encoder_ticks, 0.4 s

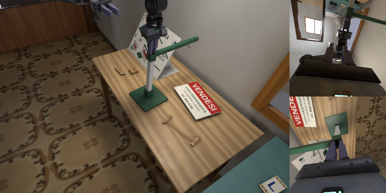R joints 18 84 -40 105 -71 -10 10, 330 -506 325, -2 0 -100, -99 -11 2, 12. L joints -16 -6 -54 105 -19 -21 -12, 224 -306 440, 28 -95 -10, 96 28 -2, 28. Torso joints 630. Base. Camera -38 -1130 790, 32 60 -74, 89 -45 3
2252,3008,1598,3244,1235,1932,2163,12,1862,1983,1428,3242,1830,1812,1917,28,630,0,0,2048

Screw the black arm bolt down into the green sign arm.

2234,3005,1619,3243,1231,1931,2740,0,1862,1982,1428,3241,1830,1812,1917,28,630,0,0,2048
